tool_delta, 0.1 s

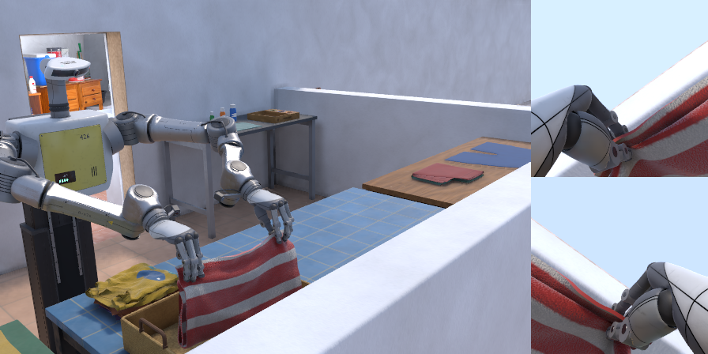R -177 552 1107, 31 90 -31, 64 -44 -63, 2, tips 16 38 136, 26 55 136, 2 56 136, -12 52 131. L 23 553 1309, 31 90 -31, -64 44 63, 0, tips 17 -40 135, 26 -55 136, 4 -55 136, -11 -52 131. Base. Camera 810, -1 28 96, 100 3 0

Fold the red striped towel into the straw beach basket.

R500499525499500500498t506544479i493476488m504486492r500500500 L500501524502500500500t505460480i493523489m501514492r500500500 B500500500
